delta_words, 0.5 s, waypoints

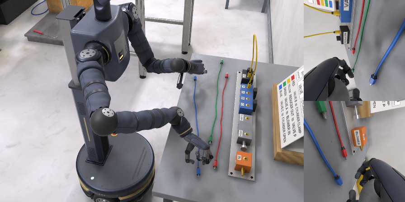R 172 1003 706, -7 76 -64, 100 1 -10, 16, tips 17 25 106, 17 69 108, 6 43 74, -10 40 66, -21 39 59. L 229 1000 1322, 7 64 76, -100 0 9, 15, tips 17 -26 106, 17 -69 107, 6 -43 74, -10 -40 66, -21 -40 59. Base. Camera 1057, -1 68 74, 100 1 0

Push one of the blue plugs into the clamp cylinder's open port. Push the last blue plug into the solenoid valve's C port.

R right 6 near 3 tipright 1 open 1t500500500i500500500m500500500l500500500 L right 0 open 1t501500500i501501500m500500500r500500499l499500500 B500500500
